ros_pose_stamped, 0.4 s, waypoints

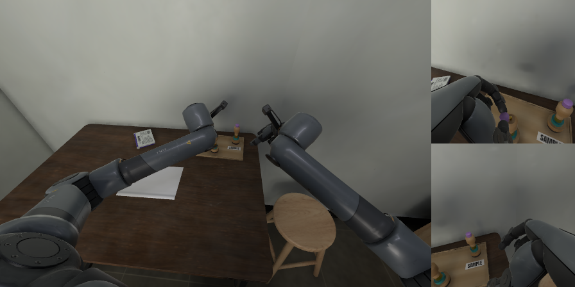R 636 57 150, 12 61 -78, 95 -30 -9, 33, tips 17 12 124, 27 80 125, 6 44 75, -13 40 66. L 650 242 110, 38 -33 -86, -55 -83 8, 4, tips 18 -31 107, 25 -58 110, 6 -44 68, -13 -41 61. Base. Head 21 41. Camera 129 30 553, 70 26 -66, 35 -94 0
right_pose: {position: {x: 0.6364, y: 0.0570, z: 0.1495}, orientation: {x: -0.772, y: -0.545, z: -0.239, w: 0.225}}
right_gripper: {position: 0.0332}
right_thumb: {thumb_x: 0.0174, thumb_y: 0.0122, thumb_z: 0.1236}
right_index: {index_x: 0.0266, index_y: 0.0801, index_z: 0.1251}
right_middle: {middle_x: 0.0056, middle_y: 0.0438, middle_z: 0.0746}
right_ring: {ring_x: -0.0131, ring_y: 0.0399, ring_z: 0.0662}
left_pose: {position: {x: 0.6505, y: 0.2416, z: 0.1101}, orientation: {x: 0.927, y: -0.269, z: 0.237, w: 0.111}}
left_gripper: {position: 0.0036}
left_thumb: {thumb_x: 0.0176, thumb_y: -0.0311, thumb_z: 0.1073}
left_index: {index_x: 0.0249, index_y: -0.0581, index_z: 0.1095}
left_middle: {middle_x: 0.0056, middle_y: -0.0442, middle_z: 0.0681}
left_ring: {ring_x: -0.0133, ring_y: -0.0415, ring_z: 0.0607}
base: {forward: 0.0000, left: 0.0000, turn_left: 0.000}
head: {pan: 0.360, tilt: 0.722}

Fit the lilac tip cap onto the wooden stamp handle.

right_pose: {position: {x: 0.6363, y: 0.0571, z: 0.1495}, orientation: {x: -0.772, y: -0.545, z: -0.239, w: 0.225}}
right_gripper: {position: 0.0337}
right_thumb: {thumb_x: 0.0173, thumb_y: 0.0121, thumb_z: 0.1236}
right_index: {index_x: 0.0267, index_y: 0.0802, index_z: 0.1247}
right_middle: {middle_x: 0.0056, middle_y: 0.0438, middle_z: 0.0747}
right_ring: {ring_x: -0.0133, ring_y: 0.0402, ring_z: 0.0658}
left_pose: {position: {x: 0.6603, y: 0.2392, z: 0.1100}, orientation: {x: 0.926, y: -0.270, z: 0.240, w: 0.109}}
left_gripper: {position: 0.0005}
left_thumb: {thumb_x: 0.0184, thumb_y: -0.0344, thumb_z: 0.1062}
left_index: {index_x: 0.0250, index_y: -0.0547, index_z: 0.1077}
left_middle: {middle_x: 0.0056, middle_y: -0.0442, middle_z: 0.0674}
left_ring: {ring_x: -0.0134, ring_y: -0.0414, ring_z: 0.0608}
head: {pan: 0.362, tilt: 0.720}
